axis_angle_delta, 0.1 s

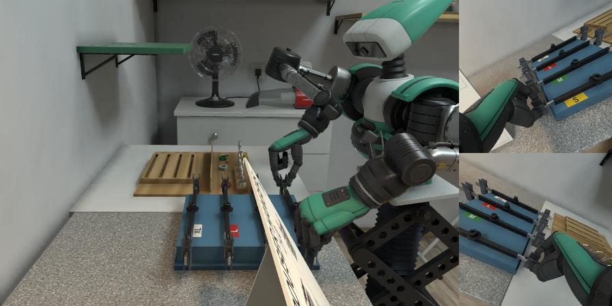R 377 179 70, 4 27 -96, 100 -5 3, 0, tips 16 36 123, 16 57 126, 6 45 63, -10 43 56, -22 42 51. L 380 479 71, 4 -25 -97, -100 1 -4, 0, tips 17 -36 124, 21 -57 126, 6 -45 63, -10 -43 56, -22 -42 51. Base. Camera 553 1062 421, -4 -95 -30, -100 4 2

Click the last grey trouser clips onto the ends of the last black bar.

right position: 0.0 0.0 0.0; rotation: -0.01 1.00 0.07 0.2; gripper: 0.1; thumb: 0.0 0.0 0.0; index: 0.1 0.1 0.0; middle: 0.0 0.0 0.0; ring: 0.0 0.0 0.0; little: 0.0 0.0 0.0
left position: 0.0 -0.2 0.1; rotation: -0.32 0.24 -0.92 0.4; gripper: 0.1; thumb: -0.2 0.1 0.0; index: -0.4 -0.1 0.0; middle: 0.0 0.0 0.0; ring: 0.0 0.0 0.0; little: 0.0 0.0 0.0
base: 0.0 0.0 0.0
